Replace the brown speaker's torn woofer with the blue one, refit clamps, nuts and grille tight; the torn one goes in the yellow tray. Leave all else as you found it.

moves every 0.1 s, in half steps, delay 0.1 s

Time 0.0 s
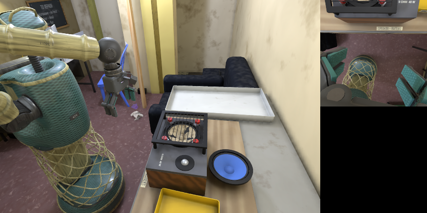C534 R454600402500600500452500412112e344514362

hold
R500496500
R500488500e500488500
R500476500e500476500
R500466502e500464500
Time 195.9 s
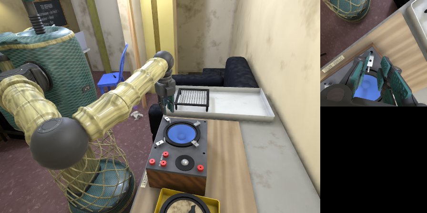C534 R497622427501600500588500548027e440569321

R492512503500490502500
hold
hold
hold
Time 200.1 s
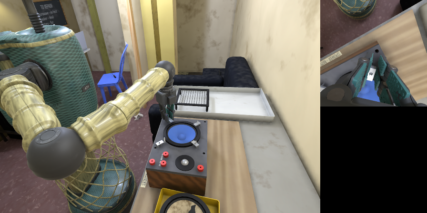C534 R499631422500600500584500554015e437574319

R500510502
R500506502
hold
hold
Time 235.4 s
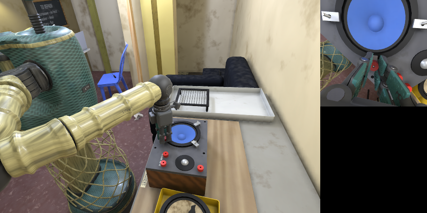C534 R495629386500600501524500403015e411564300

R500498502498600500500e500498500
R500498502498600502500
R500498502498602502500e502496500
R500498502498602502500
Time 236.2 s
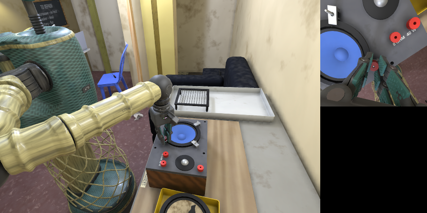C534 R495630386500600500405500469015e411562300

R500498502498600500500e504500502
R500498502500570500500
R500498500500530500500
hold
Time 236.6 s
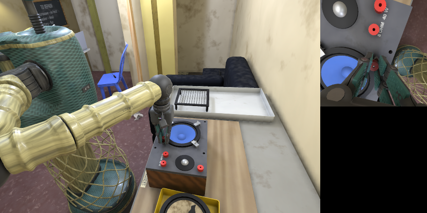C534 R495630386500600500403500525015e411562300

R500498502500504500500
hold
R500498502500502500512
hold
hold
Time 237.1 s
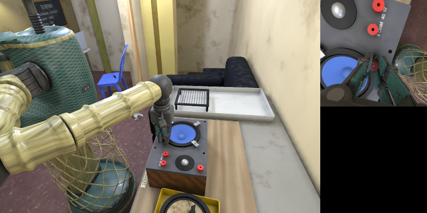C534 R495629387500600500404500526022e411561300

R500500500500502500500
R500500500
R500484500
R500464500500498500500
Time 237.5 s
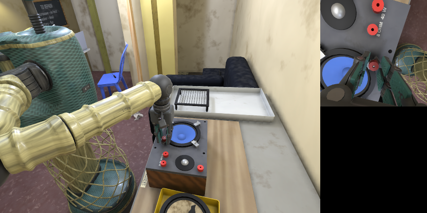C534 R495629386500600500404500527027e411561300

R509458491500470500500e496488500
R520470479500434500500e498496500
R528484468500416500500e502502502
R533494464500412500500e500502500
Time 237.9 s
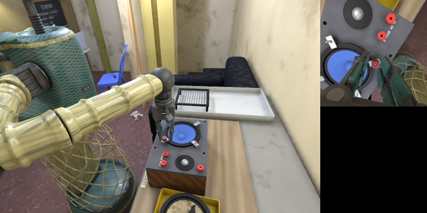C534 R498622383500600500400500496027e410559300

R531500464500410500500e498508498
R531498466500410500500e502510500
R531500466500408500500e502508500
R531500466500410500500e502506500
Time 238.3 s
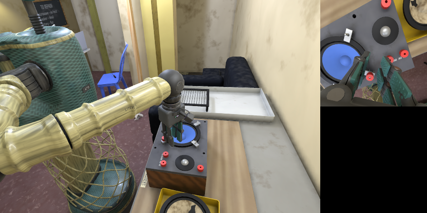C534 R505621375500600500424500435027e410560300

R531500466500410500500e506508502
R531500466500410500500e506508502
R531500466500410498500e502508500
R531498466500410498500e506508502
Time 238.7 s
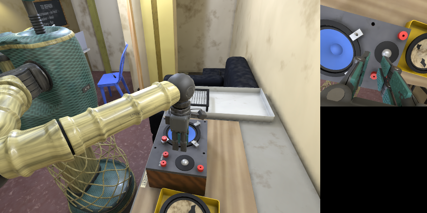C534 R511622368499600500482500402027e411562300

R529500466500410500500e506506502
R529500466500410500500e510506505
R531500466500410498500e508502505
R531500466500412498500e508502505
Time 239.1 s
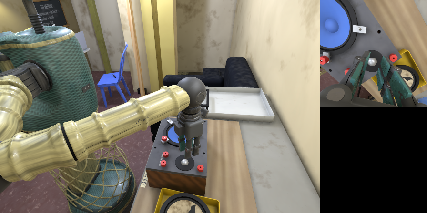C534 R518622360499600501547501412027e413564301

R531500466500410498500e510508505
R531502466500410500500e510510505
R524512472498424500500e508506505
R515524481498444498500e506512502
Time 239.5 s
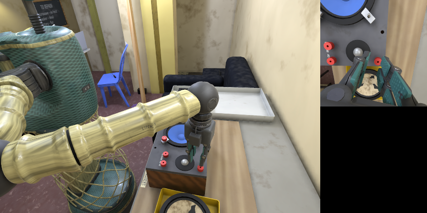C534 R524622352499600501591501459027e415565302

R509522493500468498500
R502510498500488500500
hold
hold
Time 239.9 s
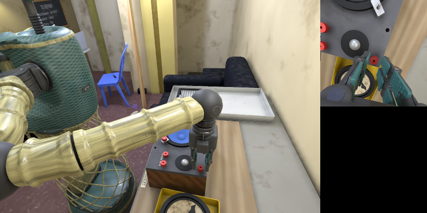C534 R526626350499600500598501478027e416567302

R500498502
hold
R500502502
R502512502
R502522502
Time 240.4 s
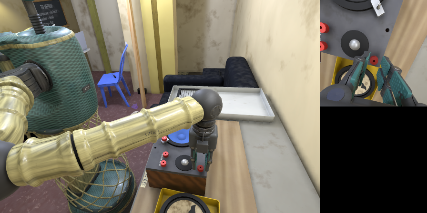C534 R526626350500600500598500478027e416567302

R502528502
R500526502
R500518502
R500510502
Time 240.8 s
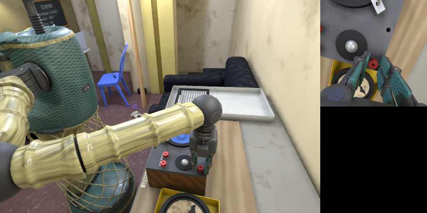C534 R526631351499600500598501478027e416568303

hold
hold
R500498500500500500473
hold
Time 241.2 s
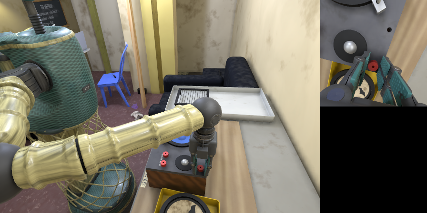C534 R526633351499600500598501478027e416569303

hold
hold
hold
R498500502
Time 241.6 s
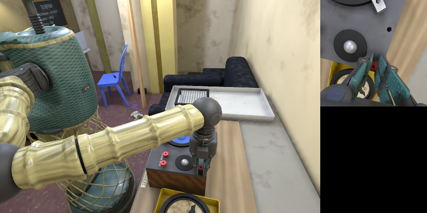C534 R526633351499600500598501478015e416569303

hold
hold
hold
R500476502500490500500e500498500
R502454504500476500500e498488500
